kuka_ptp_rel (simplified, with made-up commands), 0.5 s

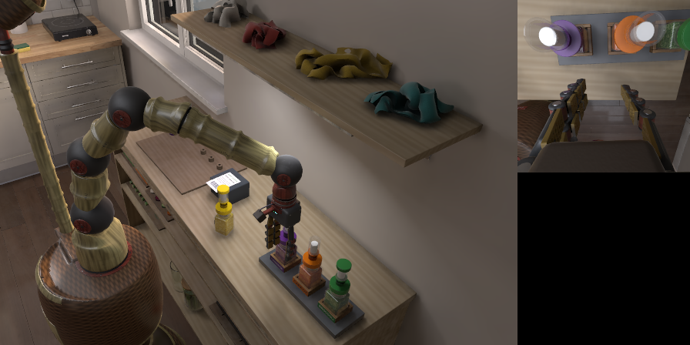R joints 49 10 22 81 0 67 -49, 420 -448 194, 1 0 -100, 0 -100 0, 57. Torso joints 126. Base. Camera -174 -1080 1112, 50 63 -60, 79 -61 2

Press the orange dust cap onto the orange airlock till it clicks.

PTP_REL {A1 -10.86, A2 -8.23, A3 2.90, A4 9.54, A5 0.01, A6 -4.26, A7 10.82}
